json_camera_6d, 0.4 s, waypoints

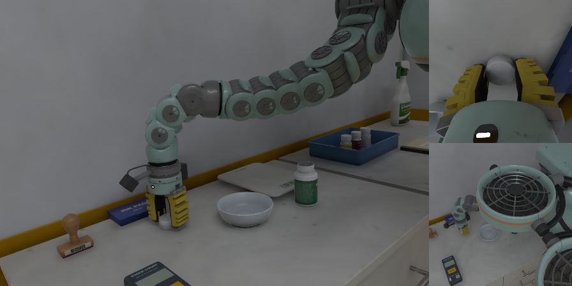R -97 157 748, 6 97 24, -81 -9 58, 37. Camera 350, -7 -97 -24
{"arm": {"position": [-0.097, 0.157, 0.748], "rotation": [-0.581, 0.232, -0.780, -0.812, -0.094, 0.576], "gripper": 0.037}}

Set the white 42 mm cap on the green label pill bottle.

{"arm": {"position": [-0.102, 0.035, 0.719], "rotation": [-0.581, 0.234, -0.780, -0.812, -0.090, 0.577], "gripper": 0.027}}
